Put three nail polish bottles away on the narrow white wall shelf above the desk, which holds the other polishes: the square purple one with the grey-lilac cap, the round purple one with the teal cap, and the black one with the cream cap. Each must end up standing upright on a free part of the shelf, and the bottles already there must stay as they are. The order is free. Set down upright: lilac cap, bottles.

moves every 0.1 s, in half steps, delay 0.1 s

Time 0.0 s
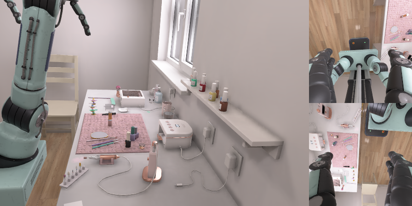C518 R406515522500600500402500483152t500408677i515590678m485590678e418488445 L333508525500600500598500518152t500592677i515409678m485409678e288487465

hold
R511510504t500504500i500497500m500497500
R526528510t500507500i500493500m500493500
R545550515504502501500t500510500i500490500m500490500
R562568521508502501500t500510500i500490500m500490500
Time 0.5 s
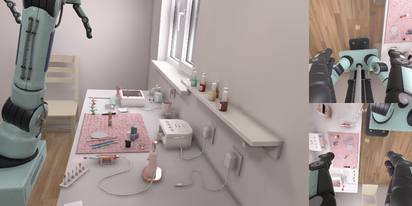C518 R409518524500600500402500482152t500412677i515586679m485586679e418488445 L333508525500600500598500518152t500592677i515409678m485409678e288487465

R572576523512502500500t500509500i500490500m500490500
R575580525516504501500t500507499i500490499m500490499
R575582525518506501500t500506499i500490499m500490499
R576580522520506501500t500506500i500490500m500490500
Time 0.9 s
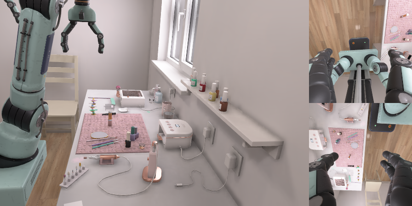C518 R425536529499600509401500485123t500425677i515571678m485571678e419489438 L333508525500600500598500518152t500592677i515409678m485409678e288487465

R577580524520506501500t500507500i500490500m500490500
R577580524518504501500t500508500i500489500m500489500
R575582525518504499500t500508500i500488500m500488500
R575582525520506499500t500508500i500488500m500488500
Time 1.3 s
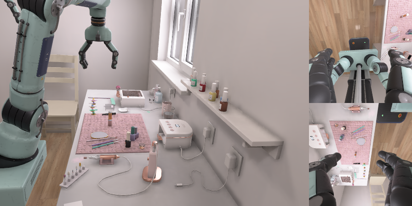C518 R441553535498598521401500488102t500434677i515558678m485558678e421491434 L333508525500600500598500518152t500592677i515409678m485409678e288487465

R574582523520506501500t500508500i500488500m500488500
R576582522520504501500t500509500i500489500m500489500
R575584525518506499500t500509500i500489500m500489500
R572586523518506499500t500509500i500489500m500489500e515500530
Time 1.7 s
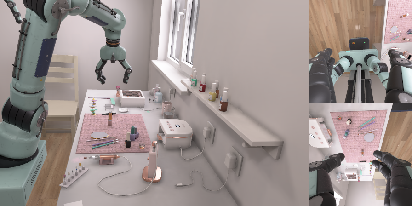C518 R457571541497594534400500492078t500444677i515545678m485545678e424491436 L333508525500600500598500518152t500592677i515409678m485409678e288487465

R568588522520506499500t500509500i500488500m500488500
R566588520520504499500t500510500i500488500m500488500
R555580518516504499500t500511500i500489500m500489500
R543568513512504500500t500511500i500495500m500495500
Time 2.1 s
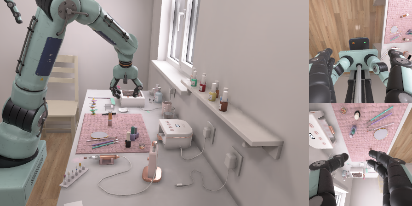C518 R471589546498589545400500495053t500455677i515531678m485531678e429492444 L333508525500600500598500518152t500592677i515409678m485409678e288487465

R534560509512504500500t500511500i500497500m500497500
R530556507510504498500t500511500
R521544505508502499500t500502499i500497499m500497499
R511528504t500508498i500492498m500492498
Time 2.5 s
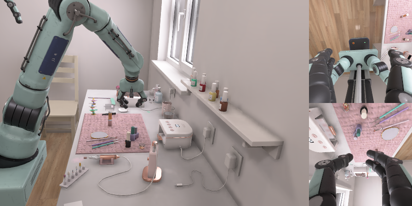C518 R478602548499586552400499498035t500469677i515526678m485526678e434493452 L333508525500600500598500518152t500592677i515409678m485409678e288487465

R506520501t500502500i500499500m500499500
R506520501t500503500i500499500m500499500
R507522503t500508498i500496499m500496499
R507522503502502500500t500501501i500503501m500503501
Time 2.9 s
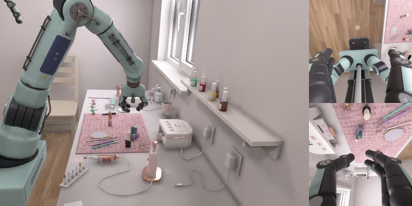C518 R480607549499585553400500498028t500472676i515523677m485523677e435494457 L333508525500600500598500518152t500592677i515409678m485409678e288487465

R506520501
R506520501502500500500
R507522503502500500500
R507524503e531516489
